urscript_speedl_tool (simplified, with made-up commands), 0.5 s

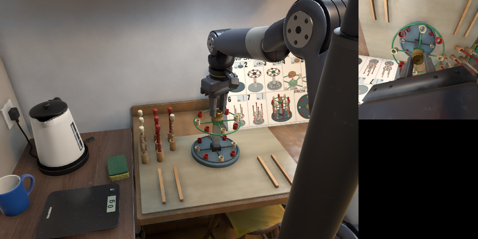R 114 446 760, -1 100 1, -81 0 -58, 29. Base. Camera 623, -1 53 85, 100 2 0

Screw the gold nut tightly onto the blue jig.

speedl(in_tool([0.000, 0.001, 0.002, 0.00, 0.01, -1.62]), a=5)
rq_move(153)
set_base([0.000, 0.000, 0.000])
